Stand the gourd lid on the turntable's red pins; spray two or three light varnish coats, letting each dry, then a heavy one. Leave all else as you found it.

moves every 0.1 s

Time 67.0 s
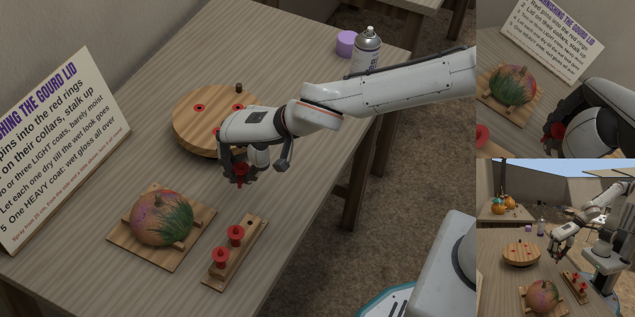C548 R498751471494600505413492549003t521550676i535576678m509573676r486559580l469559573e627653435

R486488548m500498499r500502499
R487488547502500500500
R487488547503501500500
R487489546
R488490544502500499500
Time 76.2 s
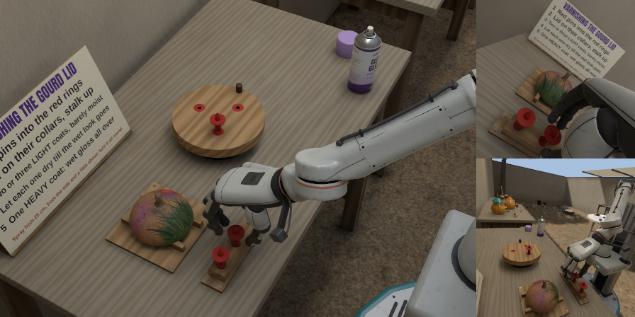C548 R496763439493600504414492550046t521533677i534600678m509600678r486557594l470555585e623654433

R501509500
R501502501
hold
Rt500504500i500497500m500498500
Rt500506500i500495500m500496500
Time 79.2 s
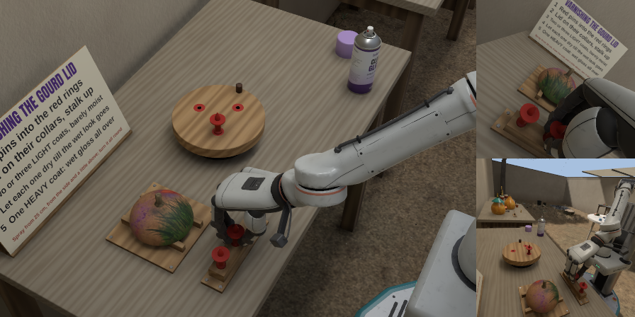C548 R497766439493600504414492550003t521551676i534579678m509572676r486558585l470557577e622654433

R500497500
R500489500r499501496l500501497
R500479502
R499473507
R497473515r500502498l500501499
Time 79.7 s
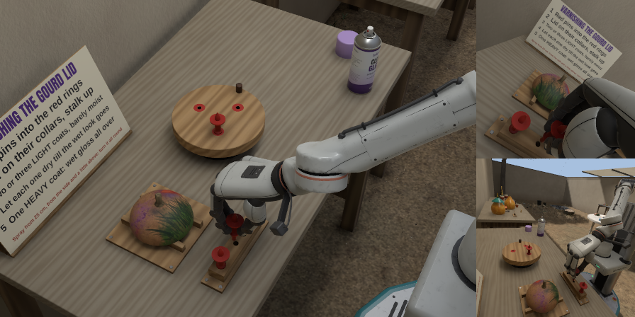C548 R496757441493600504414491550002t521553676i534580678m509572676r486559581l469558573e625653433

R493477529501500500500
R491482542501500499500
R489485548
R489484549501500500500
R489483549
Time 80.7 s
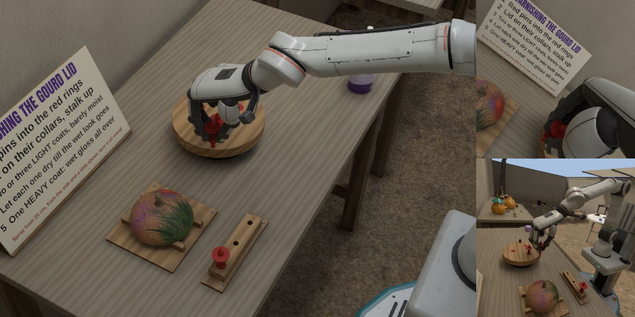C548 R484740490495600507413492549002t521553676i534580678m509572676r486560579l469559572e615655440

R490484548502500500500
R490484548
R489483549502500500500
R490485548
R490485548502501500500
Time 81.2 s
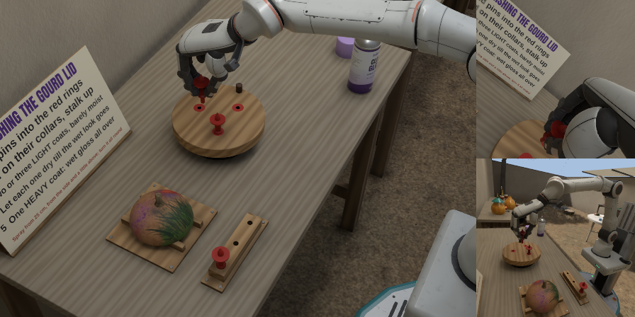C548 R479731516497600509413493549002t521553676i534580678m509572676r486560579l469559572e604659449

R490490546
R493508534501500500500
R497527521
R499531509
R501524502
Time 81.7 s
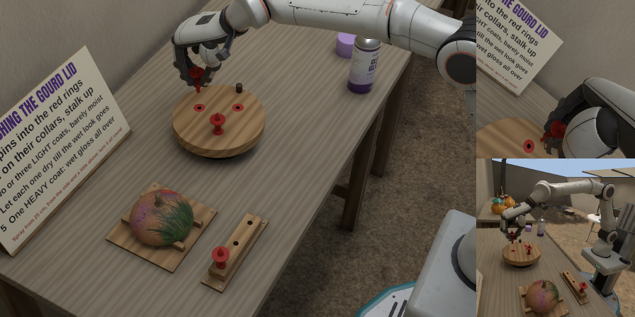C548 R475740530498600509413493549002t521553676i534580678m509572676r486560579l469559572e595665457

R501511499
R501503498
hold
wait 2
R501499500
R501500499
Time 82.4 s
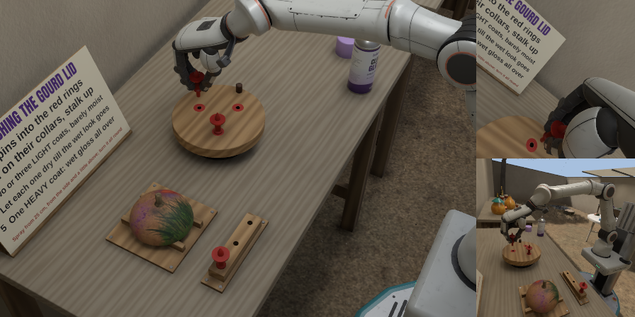C548 R475742530497599510413492549002t521553676i534580678m509572676r486560579l469559572e595665457

R502502499
R502504498
R502504498
R501504497
R501504497499500500500
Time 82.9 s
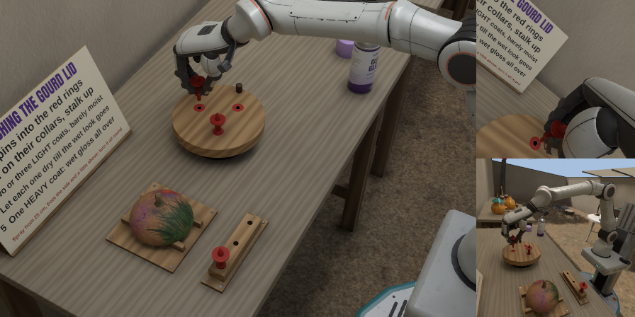C548 R476745529497599510413493549002t521553676i534580678m509572676r486560579l469559572e595664457

R502505497
R502505498
R502504498500500501500
R502503498
R502504499
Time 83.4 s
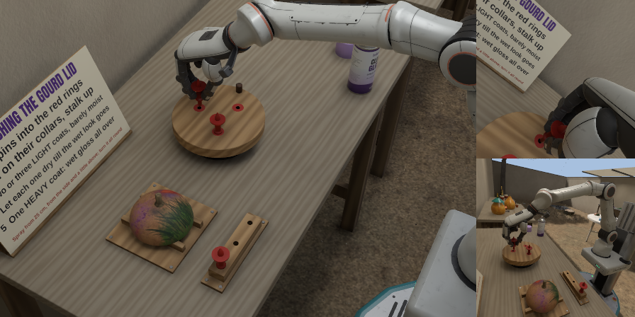C548 R476747528496600509413492549002t521553676i534580678m509572676r486560579l469559572e596664457

R500504501499500500500
R500504502
R500504503
R500504502
R500504501
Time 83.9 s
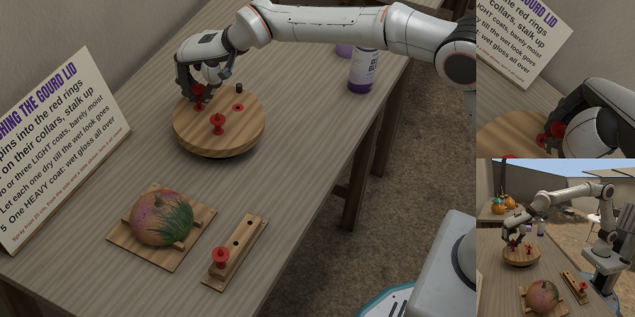C548 R476750529497600508413493549002t521553676i534580678m509572676r486560579l469559572e594665458

R501504500t502511497i498491497r499501500
R502505500
R501505500
R501505500
R501504499
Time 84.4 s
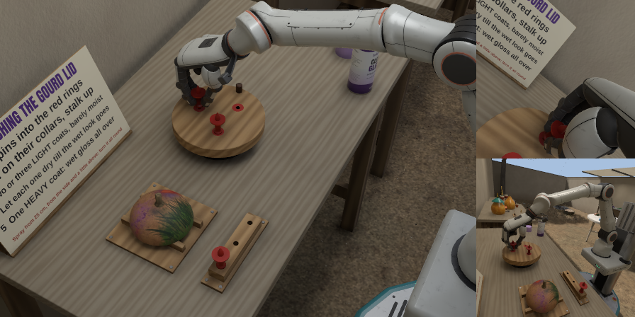C548 R476753529497600508413493549002t521553676i534579678m509572676r485561580l469559572e594666458

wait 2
R501499500
hold
Rt501507498i499495498
Rt500501500i500499500m500499500
Rt500499500i500501500m500501500
Rt500498500i500501500m500502500
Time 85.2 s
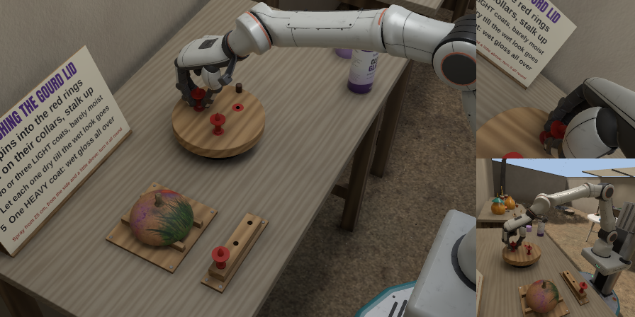C548 R476754529496600508413493549004t521551676i534581678m509572676r485561580l469559572e594666458

Rt500498500i500502500m500503500
Rt500498500i500502500m500504500
Rt500493500i500508500m500513501r500499502l501498503
Rt501488500i500512500m500519501r501495505l501497504
Rt501485501i500514500m500519502r500497508l501497507
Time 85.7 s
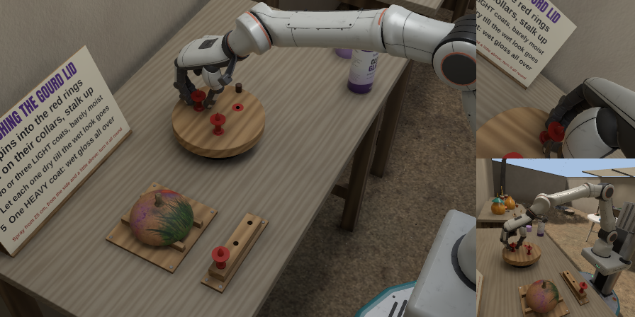C548 R476754529496600508413493549022t521544676i534589678m509586677r486559582l469557575e594666458

Rt501491500m500512501r500499505
Rr500500504
Rr500500503l501500502
Rr500500503l501500502
Rr500500503l501500502
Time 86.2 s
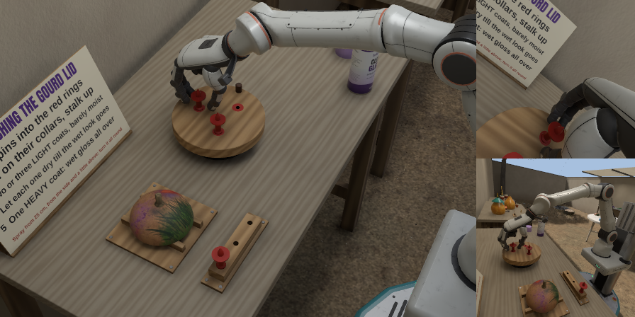C548 R476754529496600508413493549042t522535676i534598678m509598678r486557590l470556581e594666458

Rr500500503l500500503
Rr500500503
hold
Rl501500501
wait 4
R501499499
hold
hold
hold
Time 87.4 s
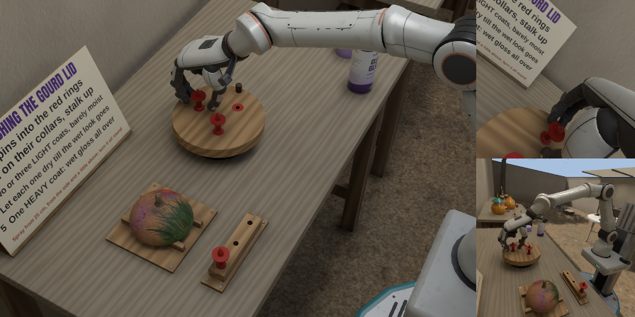C548 R476754528496600508413493549042t522535676i534598678m509598678r486557594l470555585e594666458

R501487500t500498500i500502500m500503500
R501474499
R502461492
R504460482
R505474466
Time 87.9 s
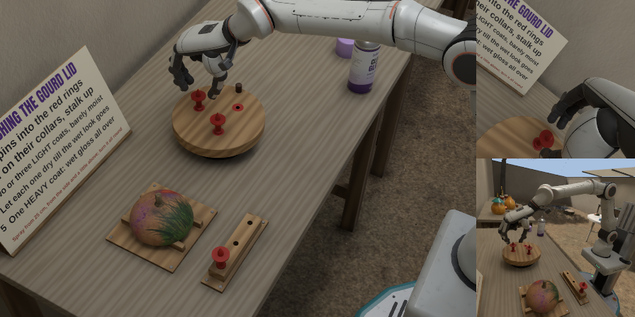C548 R476740525496600508413492549046t521533676i534600678m509601678r486557594l470555585e598663455

R507494453
R508506447499500500500
R508507446499500501500
R508508445
R509507446
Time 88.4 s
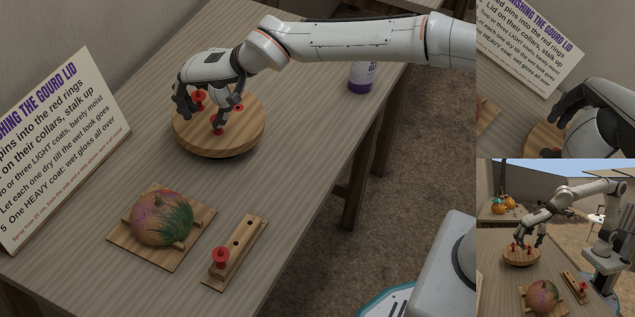C548 R480741497495600508414491550046t521533676i534600678m509601678r486557594l470555585e608657443

R509508446498500500500
R509507447
R508508447
R508508447
R508508447499499500500
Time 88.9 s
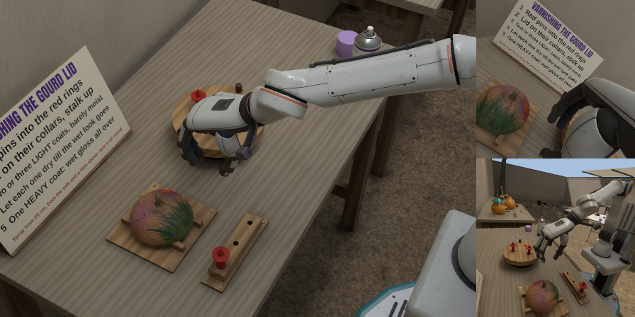C548 R484745468494600507414491550046t521533676i534600678m509601678r486557594l470555585e616655436

R508507447498499500500
R509507446498500500500
R508508446
R508508448499500500500
R507507452
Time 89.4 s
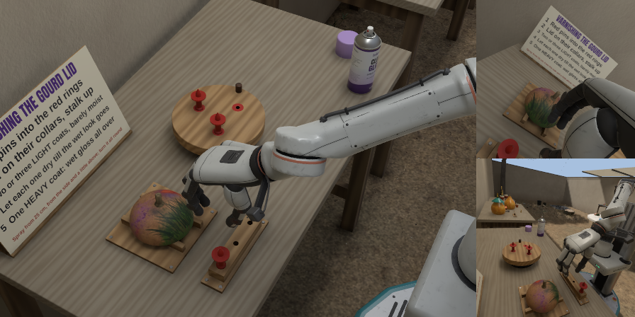C548 R487750439493600506414490550046t521533676i534600678m509601678r486557594l470555585e620654433

R506505461498499500500
R504503474
R503501487
hold
R501500501499500500500
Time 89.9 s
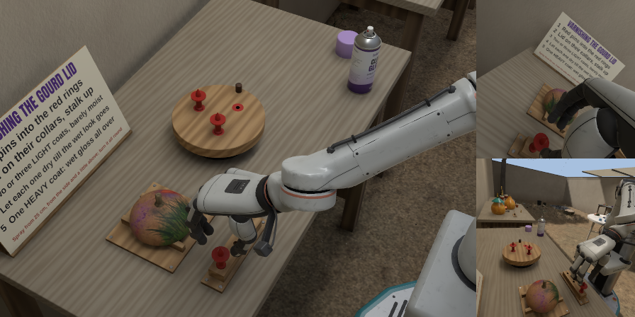C548 R489752426492600505414491549046t521533676i534600678m509601678r486557594l470555585e620654431

hold
R501499501
hold
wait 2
R500499502
hold
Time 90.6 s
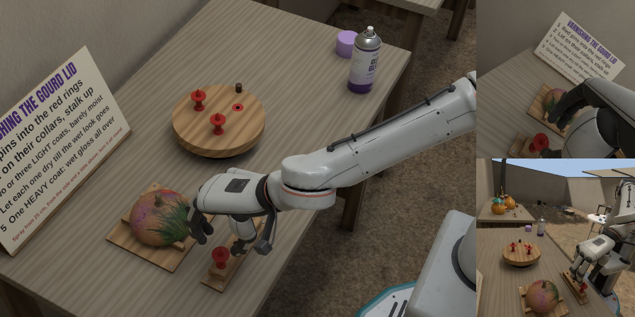C548 R489752426492600505414491550046t521533676i534600678m509601678r486557594l470555585e620654431

R501499501
hold
hold
R501509499
R501518498
R501523499
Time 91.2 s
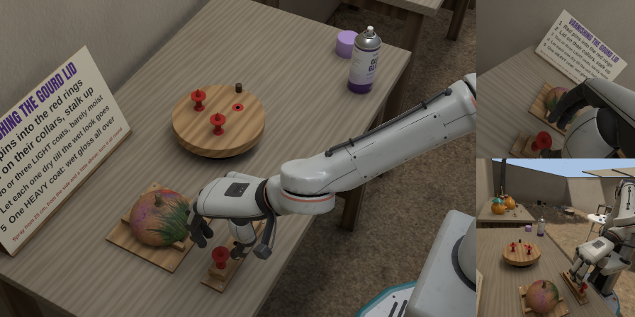C548 R489755426492600505414491549046t521533676i534600678m509601678r486557594l470555585e618654431

R502523500
R502521500
R501517501
R501510501
hold
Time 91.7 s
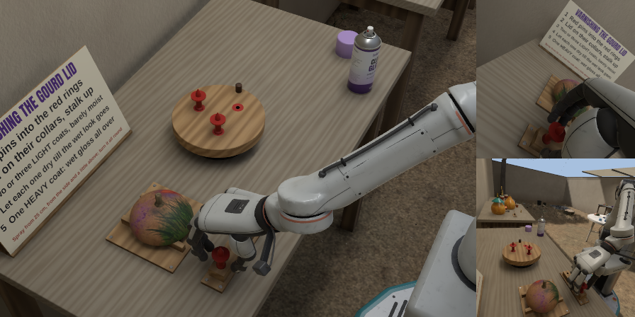C548 R489766426493600505414491549046t521533676i534600678m509601678r486557594l470555585e614655430

hold
Rt500502500i500497500m500498500
Rt500504500i500495500m500496500
Ri500495500m500496500
Rt500503500i500494500m500496500
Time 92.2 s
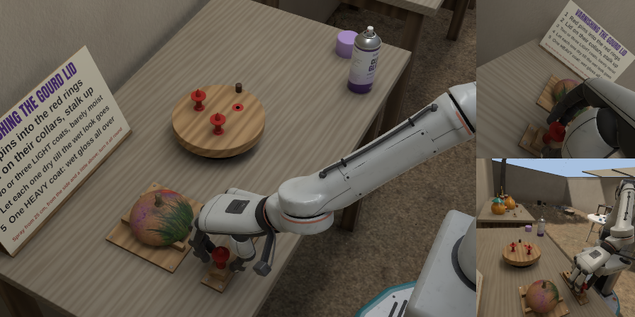C548 R489766425492600504414491550038t522536676i534595678m509597678r486557594l470555585e614655430

Rt500503500i500495500m500496500
Ri500494500m500496501
Rt500503500i500494500m500496500
Rt500503500i500494500m500495500
Rt500503501i500494500m500494500
